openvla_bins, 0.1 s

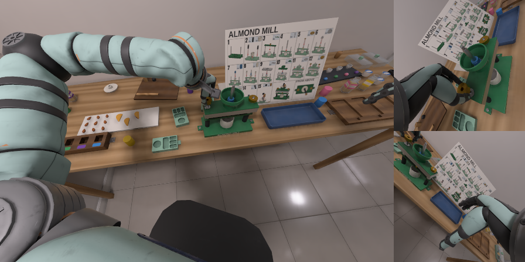R 395 -29 264, 6 55 83, -11 -83 55, 81, tips 13 -10 103, 20 88 104, 5 89 105. L 36 -104 436, 6 55 84, -46 76 -46, 13, tips 13 -21 104, 13 -56 105, 5 -38 52. Base. Head 17 46. Camera 470, -6 -55 -84

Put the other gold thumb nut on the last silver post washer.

128 128 128 128 128 128 255 128 128 128 128 128 128 128 128 128 128 129 129 128 128 128 0 128 128 128 128 128 128 128 128 128 128 128 128 128 128
